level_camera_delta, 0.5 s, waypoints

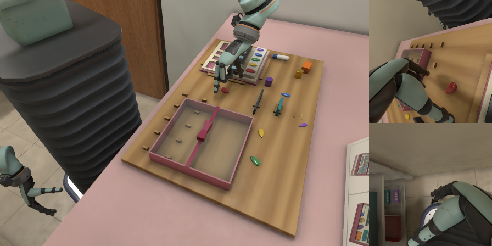R -427 704 312, 88 47 -3, -44 80 -41, 81, tips 13 -10 103, 18 89 104, 3 90 105. L 112 401 514, 13 98 -12, 79 -3 61, 59, tips 13 10 103, 13 -87 105, 6 -37 62. Base. Camera 1255, -2 74 67, 100 2 0

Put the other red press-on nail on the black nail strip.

R500500500500500500500t500500500i500500500m500500500 L499509502521508517475t500481489i500513490m500500500 B500500500
